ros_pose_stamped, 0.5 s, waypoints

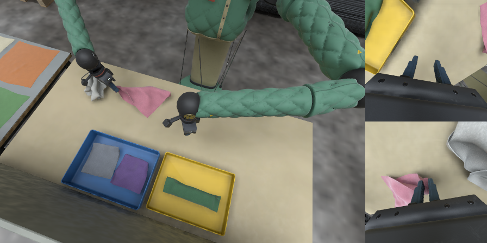R 597 -406 64, 0 31 -95, -32 -90 -29, 13. L 725 41 162, 0 0 -100, -88 -48 0, 42. Base. Camera 988 84 847, -39 -9 -92, -31 95 4
right_pose: {position: {x: 0.5969, y: -0.4063, z: 0.0635}, orientation: {x: -0.974, y: 0.162, z: 0.024, w: 0.154}}
right_gripper: {position: 0.0129}
left_pose: {position: {x: 0.7249, y: 0.0407, z: 0.1621}, orientation: {x: 0.859, y: -0.511, z: 0.000, w: 0.001}}
left_gripper: {position: 0.0418}
base: {forward: 0.0000, left: 0.0000, turn_left: 0.000}

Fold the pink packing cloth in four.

right_pose: {position: {x: 0.5973, y: -0.4071, z: 0.0629}, orientation: {x: -0.974, y: 0.162, z: 0.024, w: 0.154}}
right_gripper: {position: 0.0066}
left_pose: {position: {x: 0.7027, y: -0.0561, z: 0.1284}, orientation: {x: 0.845, y: -0.535, z: -0.002, w: -0.001}}
base: {forward: 0.0000, left: 0.0001, turn_left: 0.001}
